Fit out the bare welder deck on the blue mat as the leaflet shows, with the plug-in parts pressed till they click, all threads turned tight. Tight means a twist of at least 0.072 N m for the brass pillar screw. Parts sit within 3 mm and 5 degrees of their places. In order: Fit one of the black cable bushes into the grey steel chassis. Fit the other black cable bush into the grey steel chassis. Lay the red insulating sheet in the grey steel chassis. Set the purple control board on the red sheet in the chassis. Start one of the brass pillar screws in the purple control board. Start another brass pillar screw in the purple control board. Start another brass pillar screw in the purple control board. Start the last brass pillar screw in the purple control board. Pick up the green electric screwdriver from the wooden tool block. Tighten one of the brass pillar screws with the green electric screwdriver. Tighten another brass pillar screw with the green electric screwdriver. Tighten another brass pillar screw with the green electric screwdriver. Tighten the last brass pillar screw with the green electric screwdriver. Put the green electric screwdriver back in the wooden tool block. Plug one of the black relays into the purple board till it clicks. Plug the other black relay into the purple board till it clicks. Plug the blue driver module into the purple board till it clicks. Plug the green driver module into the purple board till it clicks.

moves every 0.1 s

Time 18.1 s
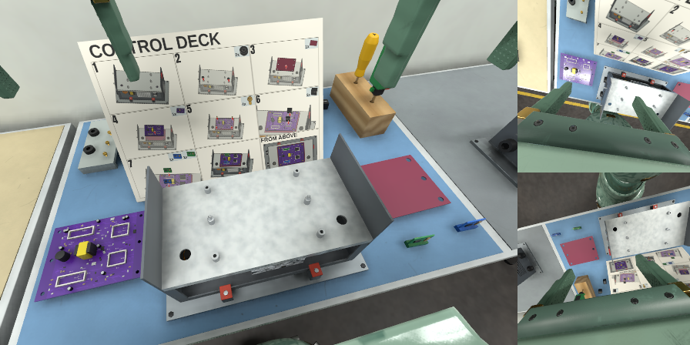C554 R541532298500600500403500476110e606508295 L449540306500600500597500523110e395494259

R500500499 L500499499
R500496499 L500496499
R501489498e502487494 L500489498e503485494
R501481497501500500500e503476489 L501480497501500500500e506473490
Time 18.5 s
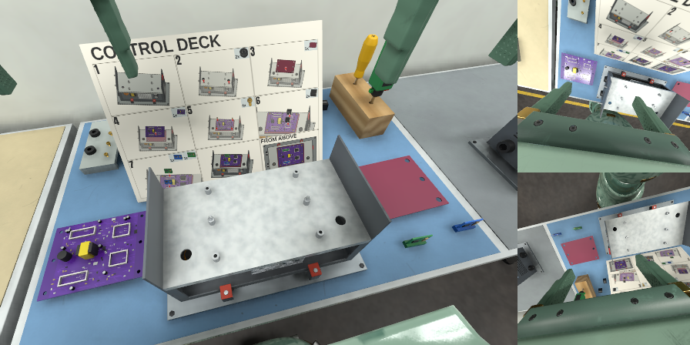C554 R540531299500600499403500476110e606508295 L449539307500600500597500523110e396494259

R501475496e502471488 L501473497e508469489
R500473498e500472490 L500473498e508472491
R499476502e500474491 L500477501e507475494
R500480502e500476493 L500480502e507477495
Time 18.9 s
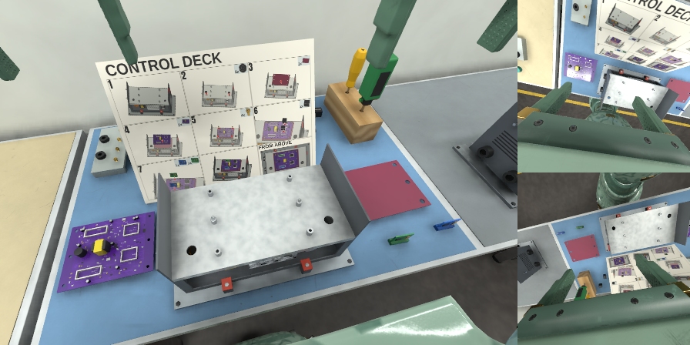C554 R539530303500600500403500476110e605505295 L448538311500600500597500523110e398491260

R500485501e501481494 L499486501e505480497
R500493501e501488497 L500494501500500500500e502488499
R500499501499500500500
hold
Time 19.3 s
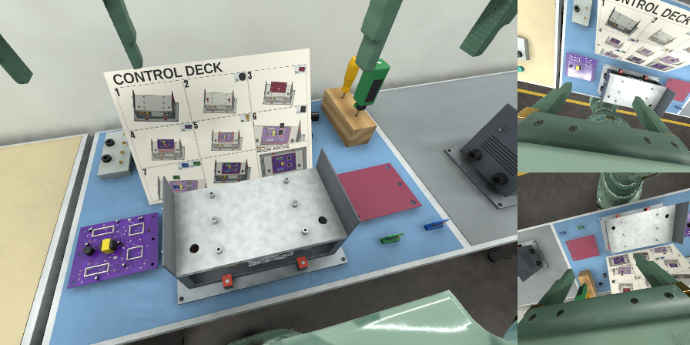C554 R539533306500600499403500476110e605505296 L448541314500600500597500523110e398490261

R500499500500500500500
L500498499500500500500
R500499498 L499499499500500500460
L493507503500500500460
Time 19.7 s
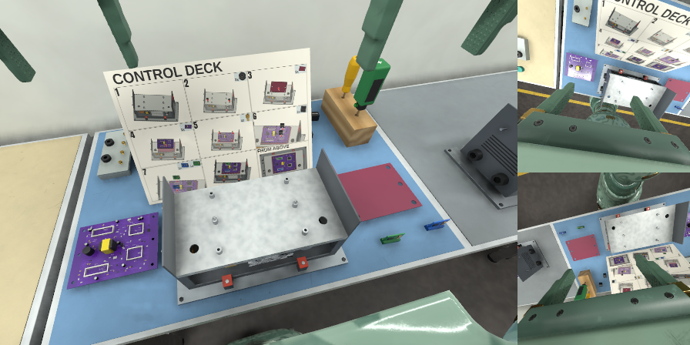C554 R539532306500600499403500476110e604505296 L447541314500600500597500523086e398490262

L486516508500499500460
L477526513500498500466
L470533516500497500500
L466536517500496500500
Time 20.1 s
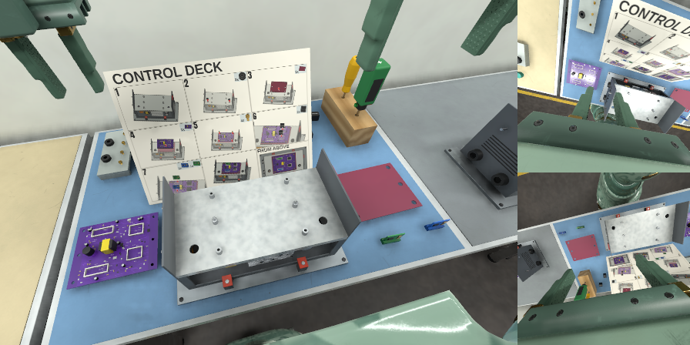C554 R539532306500600499403500476110e605505296 L437553320500600499596500527037e393498263

L465536517501496500500
L464536517501496500500
L463535517500495500500
L464535518500495501500
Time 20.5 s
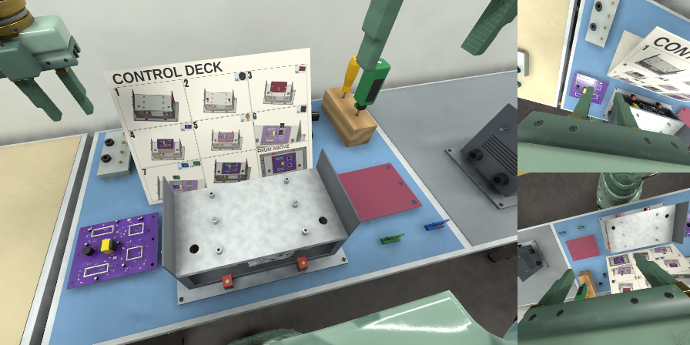C554 R539532306500600499403500476110e605505296 L421569328501600499594500533037e386509265

L464535518501496501500
L466536519501496500500
L468538520501495500500
L472540523501495501500
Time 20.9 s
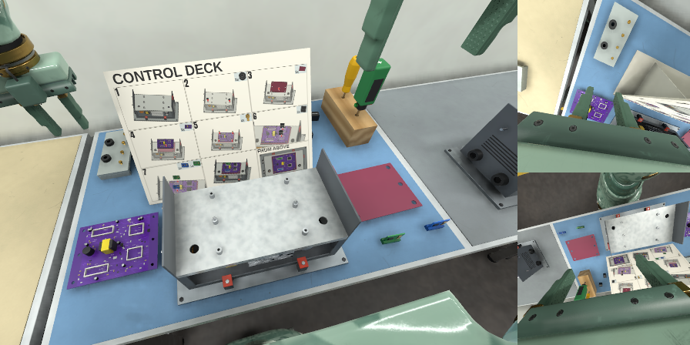C554 R539532306500600500403500476110e605505296 L406586337500600499592500540037e384521268

L477541524501496501500
L481541525501496500500
L484541525501496500500
L488537523501497500500
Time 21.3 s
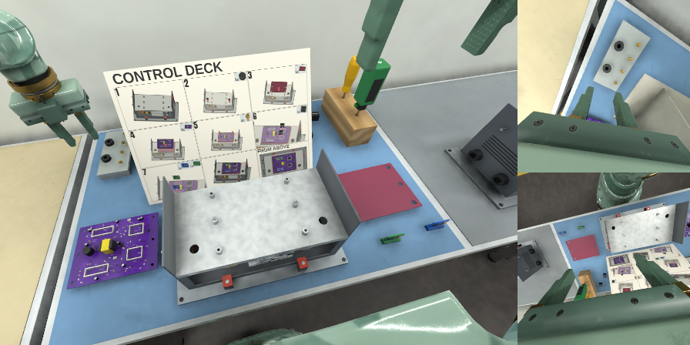C554 R539532306500600500403500476110e605505296 L398605347500600499589500545037e390534276

L491531519
L495523513501499501500
L499517506
L501508502
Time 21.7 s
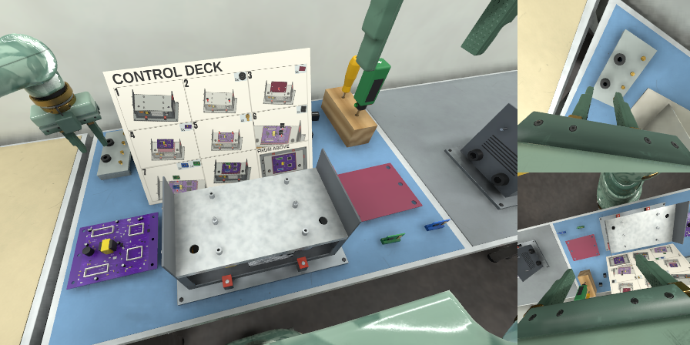C554 R539532306500600499403500476110e604505296 L396614351500600499589501546037e397543281

hold
L501499500
hold
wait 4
L500499499
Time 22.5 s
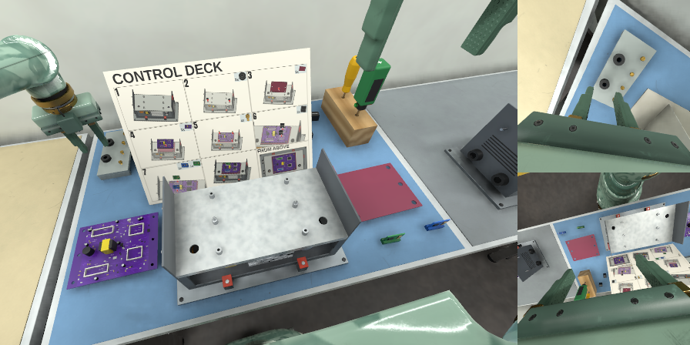C554 R539532306500600499403500476110e604505296 L396614352500600500589500546037e397543281

hold
hold
L500508500
L500516501
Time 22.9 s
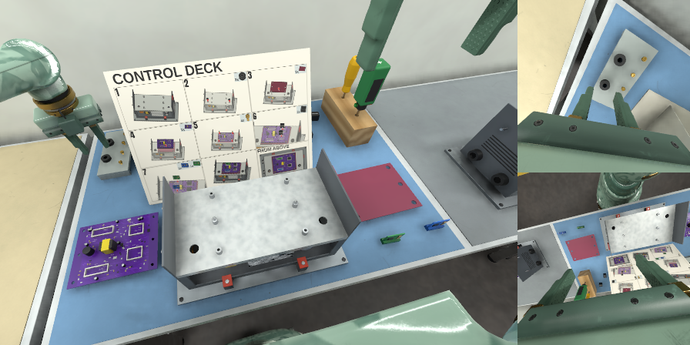C554 R539532306500600499403500476110e604505296 L396617352500600499589501546037e398544281

L500521501
L500520501501500499500
L500517501
L500512501
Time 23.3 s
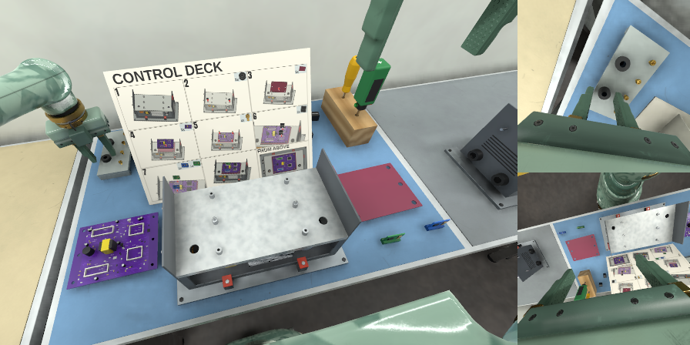C554 R539532306500600499403500476110e605505296 L396625352501600500589499546037e401549283

L501506500
hold
hold
hold
L500499500500500500463
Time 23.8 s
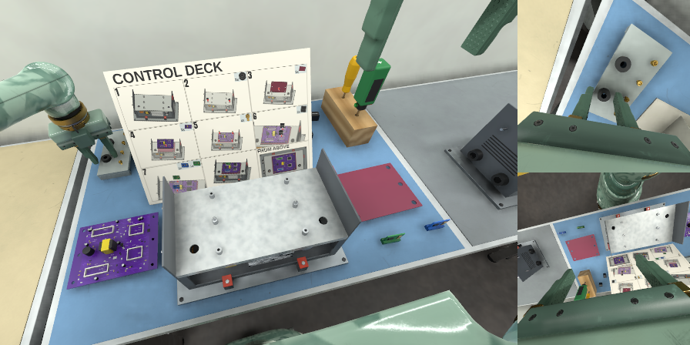C554 R539532306500600499403500476110e605505296 L396626352501600500589499546037e401551283

hold
hold
hold
L500493499
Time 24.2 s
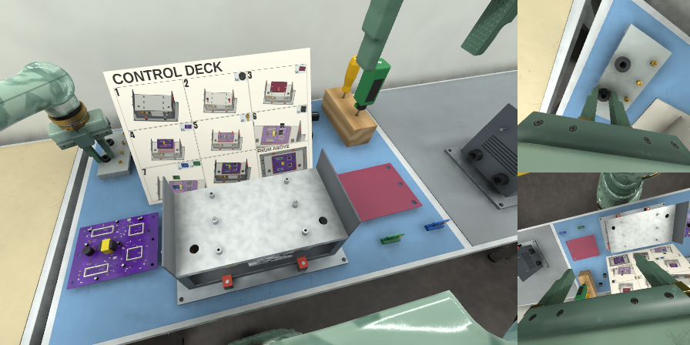C554 R539532306500600499403500476110e605505296 L396626352501600500589499546021e402551283

L500482499
L501472493500502501500e482476492
L506468480500504501500e469468482
L510467470500508500500e464468474
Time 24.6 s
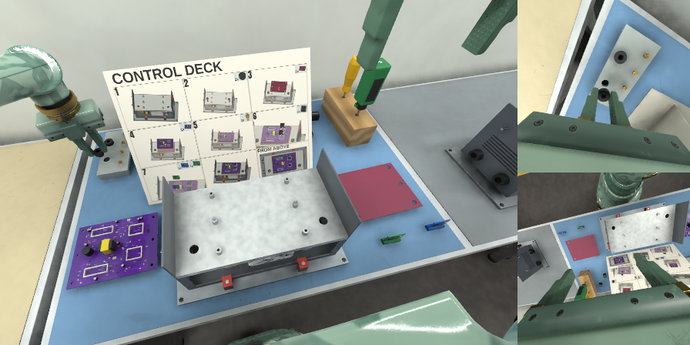C554 R539532306500600499403500476110e604505296 L397616348499600501590500544021e393541278

L514468468500514500500
L519470470500517500500
L523471472500518501500
L525472473500519501500
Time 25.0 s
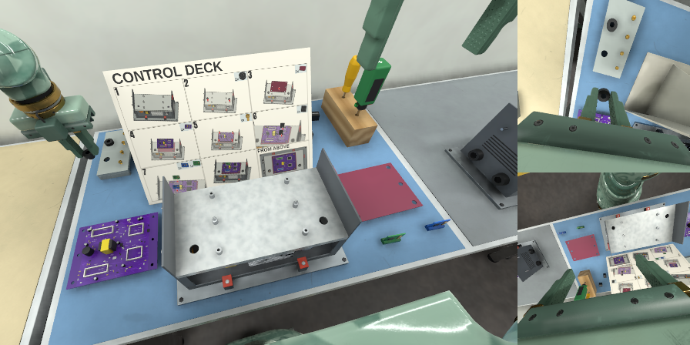C554 R539532306500600499403500476110e605505296 L405602336499600503598501522021e382531268

L528473474500519501500
L530474476500518501500
L532476478500518501500
L534477478500518501500
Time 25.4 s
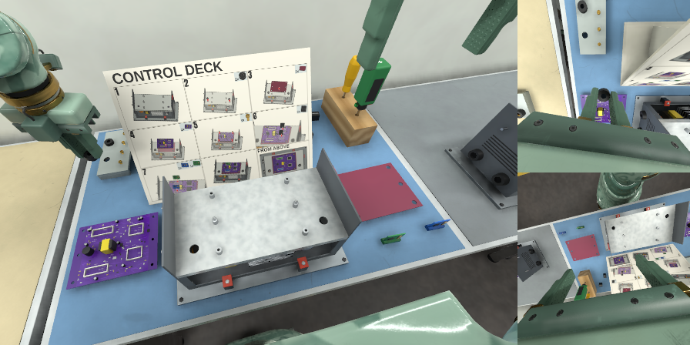C554 R539532306500600499403500476110e604505296 L417591326498600504600502494021e380524264

L536479479500518501500
L537481479500518502500
L538482479500519502500
L538484480500518502500
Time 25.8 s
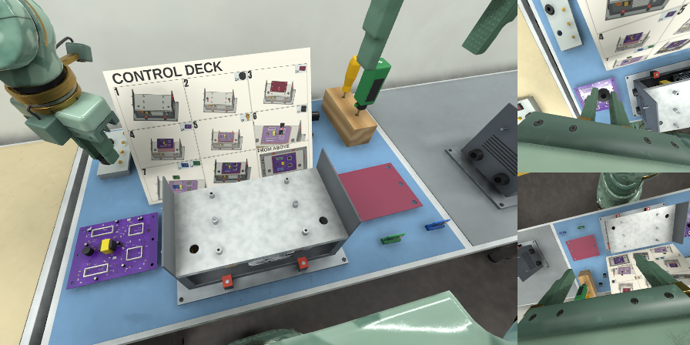C554 R539532306500600499403500476110e604505296 L433583317497600506594505468021e382518265

L539486480500518501500
L539489480500518501500
L540491479500518502500
L540494478500518502500
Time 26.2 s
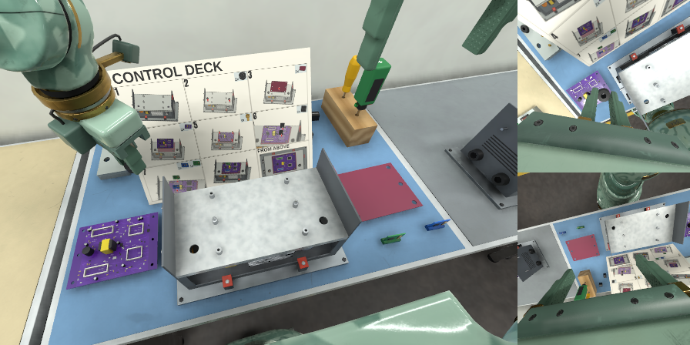C554 R539532306500600499403500476110e605505296 L450578308495600508582508443021e390513270

L539498476500518502500
L536504475500518502500
L534509473500518502500
L528516471500517501500
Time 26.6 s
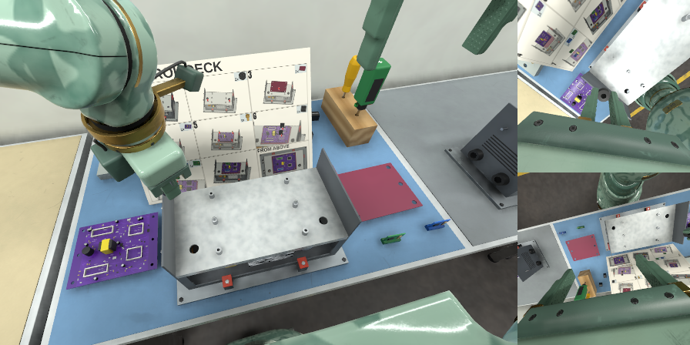C554 R539532306500600499403500476110e604505296 L466579297494599509563511423021e400510277

L519523471500517501500
L510526473500514502500
L503526476499508501500
L500523483
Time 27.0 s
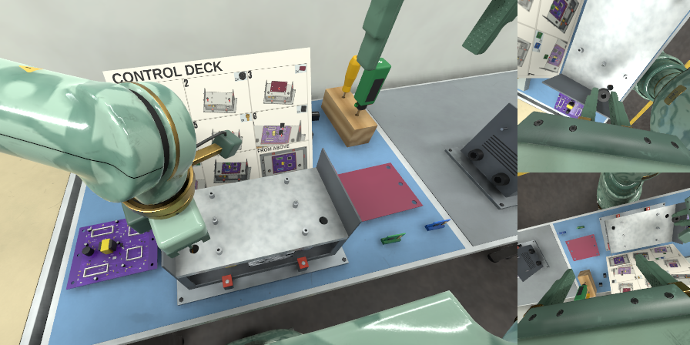C554 R539532306500600499403500476110e604505296 L471590285494599510547512412021e405515282

L499519491
L499512497500500500500
L500505499
hold
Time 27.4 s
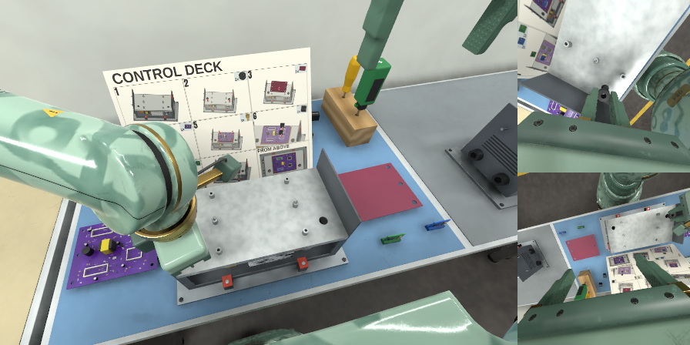C554 R539532306500600499403500476110e604505296 L471595283494599510546511412021e405519283

hold
hold
hold
L500504501500501499500
L499509501
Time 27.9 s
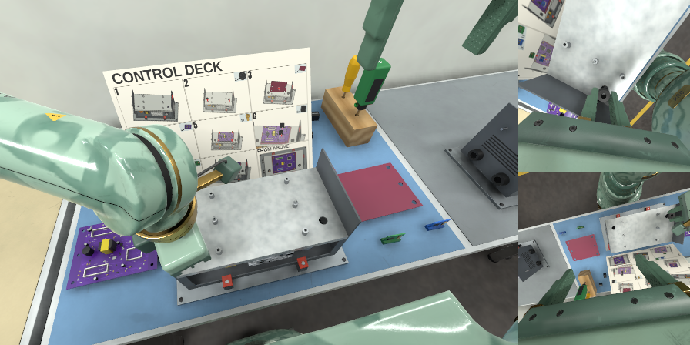C554 R539532306500600499403500476110e604505296 L471597283495599510546511412021e405520283

L499509500
L500506500
L501503499
L501501498
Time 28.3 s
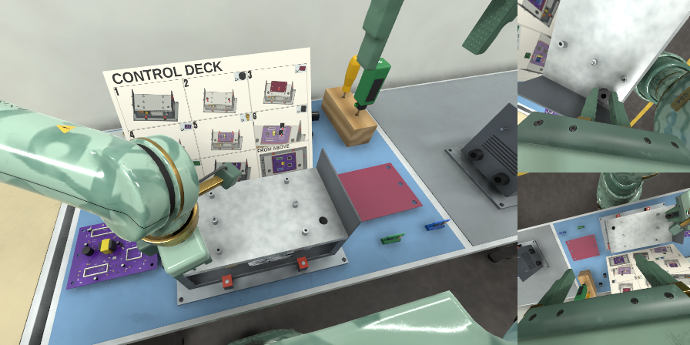C554 R539532306500600499403500476110e604505296 L471599283495599510546511412021e405523284

L501500498
L501500498499501499500
L500501499496501498500
L499501500493500496500
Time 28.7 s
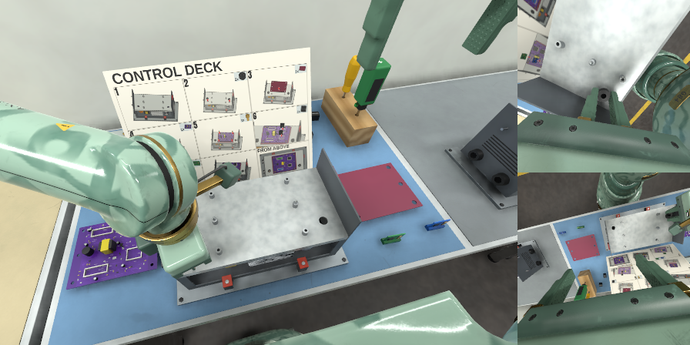C554 R539532306500600499403500476110e604505296 L471600283497600506545507411021e404524283

L499501501493499496500
L500501501494500497500
hold
L500500500
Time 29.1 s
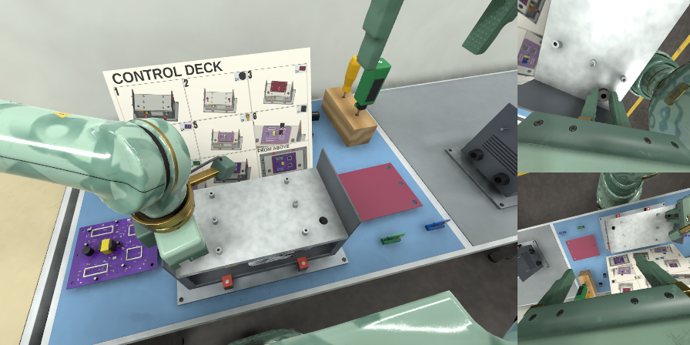C554 R539532306500600499403500476110e604505296 L471600283501600499545498411021e401527282

hold
hold
L500503500
L500506500
L500507500
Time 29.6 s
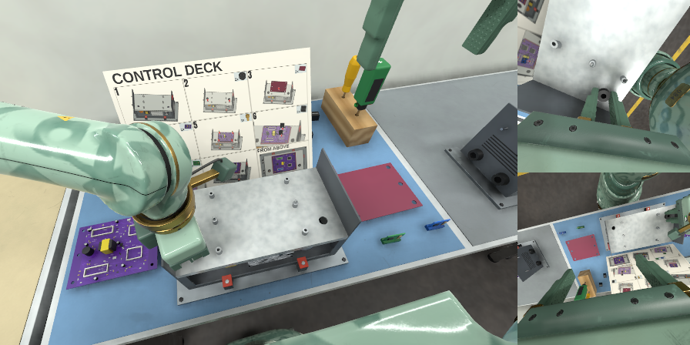C554 R539532306500600499403500476110e604505296 L471601283501600499545499411021e401528283

L499508500
hold
hold
L499503500
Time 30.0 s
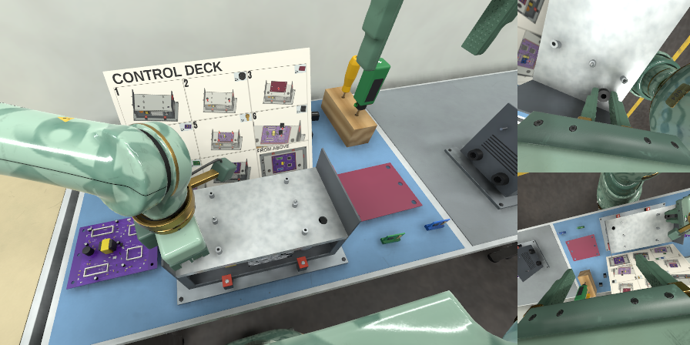C554 R539532306500600499403500476110e604505296 L471601283501600499545499411021e401528283

L499499500
L499498500
L499498500500500500500
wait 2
L500500500500500500500
hold
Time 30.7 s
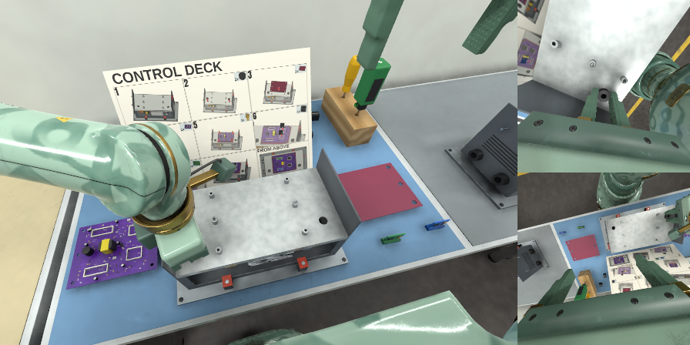C554 R539532306500600499403500476110e604505296 L471601283502600499546499411021e400528282

hold
hold
L500500500500500500512
hold
hold
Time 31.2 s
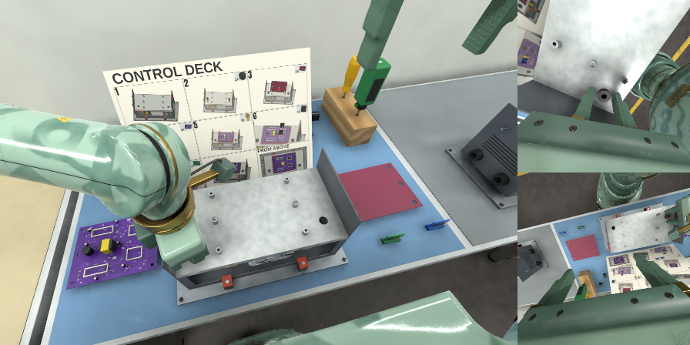C554 R539532306500600499403500476110e604505296 L471601283502600499546499411033e401528282

L500499499
hold
L500489499
L501476500
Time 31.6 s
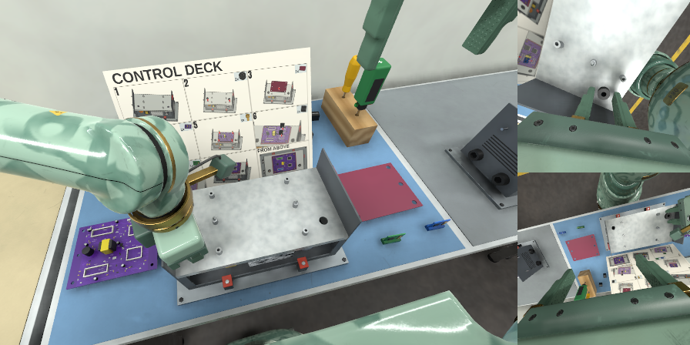C554 R539532306500600499403500476110e605505296 L471598283502600499546499411033e400526282

L502465502500496500500
L502458503499491500500
L489461503499486500500
L473470501500483501500
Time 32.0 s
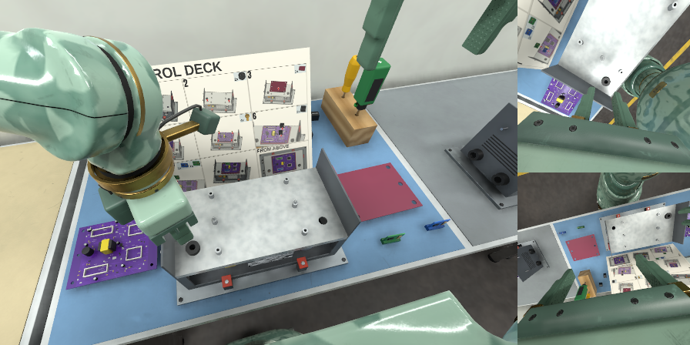C554 R539532306500600499403500476110e604505296 L468582285502600499559498419033e398513277

L460482499500482501500
L454493497499482500500
L452502496499481500500
L452507495500481501500
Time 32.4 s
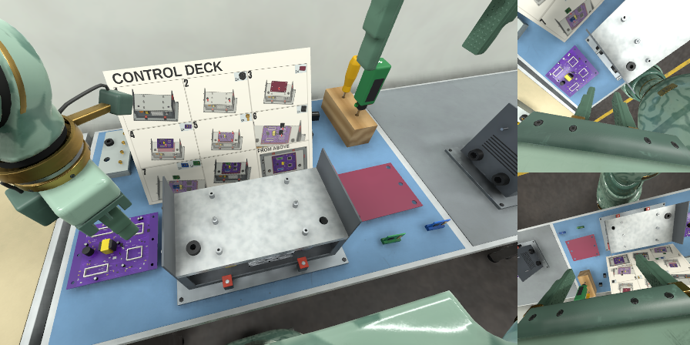C554 R539532306500600499403500476110e605505296 L449579284502600499579498439033e383511262

L452509495500481501500
L452511495500482501500
L452512495499482501500
L452513494499481501500
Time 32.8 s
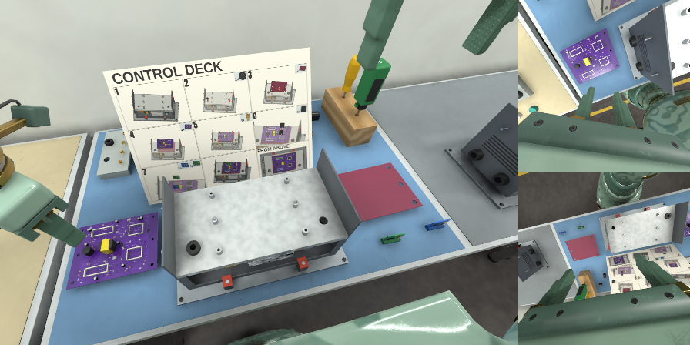C554 R539532306500600499403500476110e605505296 L428584282502600499593498463033e370518244

L452513494500481501500
L453513494500481501500
L453513494500481501500
L453513494499482501500
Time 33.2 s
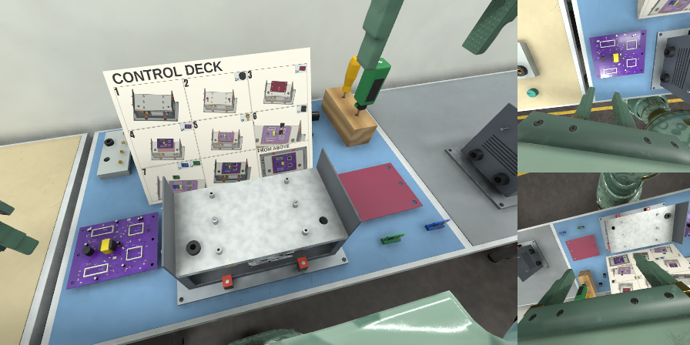C554 R539532306500600499403500476110e605505296 L408589279502600500599498490033e363527225

L455512494499483501500
L460510494500485501500
L467507494500490502500
L474505495
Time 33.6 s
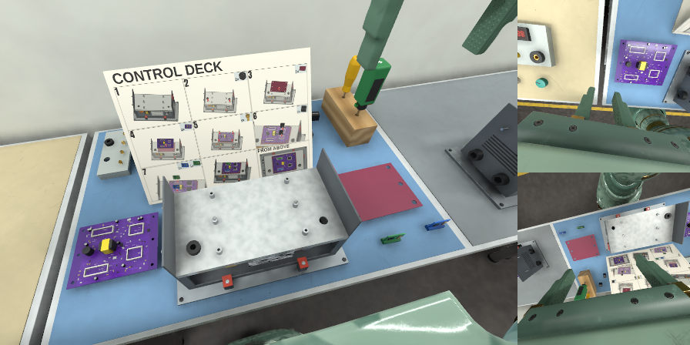C554 R539532306500600499403500476110e605505296 L393593277501600499600499508033e361534213

L484503498
hold
L499500500
L500500499500500500500
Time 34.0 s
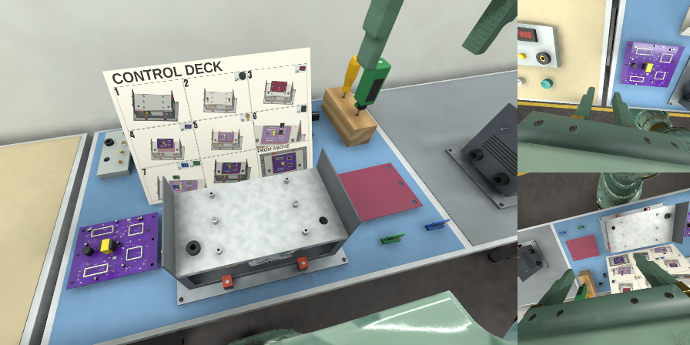C554 R539532306500600499403500476110e604505296 L390593277501600499600499508033e361535211

hold
hold
B501498494
B501494483
